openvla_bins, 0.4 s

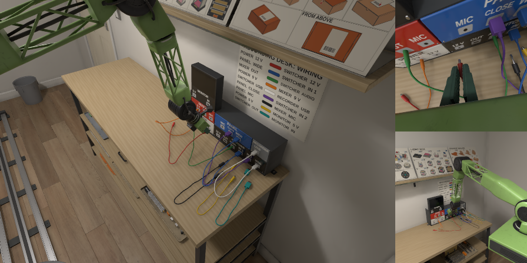R 48 1 1189, 46 42 78, 58 53 -62, 9. Base. Camera 1676, 1 -76 -65

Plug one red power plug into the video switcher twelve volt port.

151 149 168 129 119 120 0 128 128 128
